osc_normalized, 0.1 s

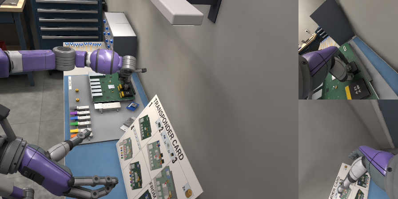R 421 -356 413, 86 43 -27, 35 -89 -30, 96, tips 15 -12 123, 21 106 124, 4 106 125, -13 107 122. L 641 393 48, -1 0 -100, 0 -100 0, 18, tips 15 -25 124, 15 -71 125, 7 -45 63, -10 -42 56. Base. Camera 397 -669 815, 28 74 -61, 96 -26 11

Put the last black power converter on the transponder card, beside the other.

[0.000, 0.000, 0.000, 0.000, 0.000, 0.000, -1.00, 0.000, 0.000, 0.000, 0.000, 0.000, 0.000, 0.000, 0.000, 0.000, 0.000, 0.000, 0.000, 0.000, 0.003, -0.012, 0.000, 0.000, 0.000, 0.94, 0.000, 0.000, 0.000, 0.000, 0.000, 0.000, 0.000, 0.000, 0.000, 0.000, 0.000, 0.000, 0.000, 0.000, 0.000]
